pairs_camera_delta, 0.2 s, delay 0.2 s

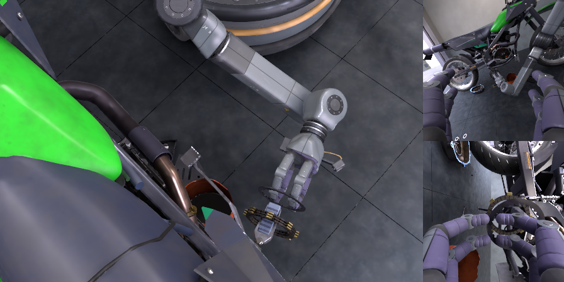R 153 146 1331, -43 86 -29, -11 -37 -92, 11, tips 22 -16 155, 22 14 156, -22 13 156, -22 -15 156. L 477 -402 1248, -66 72 -20, -64 -40 66, 151, tips 22 88 176, 22 -88 176, -22 -88 176, -22 88 176. Camera 1488, -8 -43 -90

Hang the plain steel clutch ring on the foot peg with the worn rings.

R: position x=-2 y=+3 z=-2 rotation rx=+0.1 ry=+0.0 rz=-0.2 grip=-11 thumb thumb_x=+0 thumb_y=+4 thumb_z=-2 index index_x=+0 index_y=-7 index_z=-4 middle middle_x=+0 middle_y=-7 middle_z=-4 ring ring_x=+0 ring_y=+8 ring_z=-4 | L: position x=+0 y=+0 z=+0
